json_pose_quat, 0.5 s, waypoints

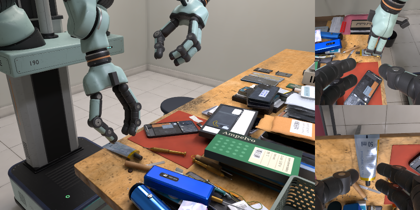R 633 -196 60, 32 1 -95, 9 100 4, 28, tips 0 -26 177, 15 24 178, -15 25 178. L 645 -14 232, 0 -71 -70, -100 0 0, 36, tips 0 30 176, 15 -28 178, -15 -29 178. Camera 1080 -588 399, -58 70 -41, 77 64 1
{"right": {"position": [0.633, -0.196, 0.060], "rotation": [0.164, 0.046, 0.985, 0.012], "gripper": 0.028, "thumb": [0.000, -0.026, 0.177], "index": [0.015, 0.024, 0.178], "middle": [-0.015, 0.025, 0.178]}, "left": {"position": [0.645, -0.014, 0.232], "rotation": [0.271, 0.653, -0.653, 0.274], "gripper": 0.036, "thumb": [0.000, 0.030, 0.176], "index": [0.015, -0.028, 0.178], "middle": [-0.015, -0.029, 0.178]}}

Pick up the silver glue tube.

{"right": {"position": [0.647, -0.196, 0.063], "rotation": [0.086, -0.001, 0.996, -0.002]}, "left": {"position": [0.646, -0.014, 0.233], "rotation": [0.270, 0.654, -0.651, 0.274]}}
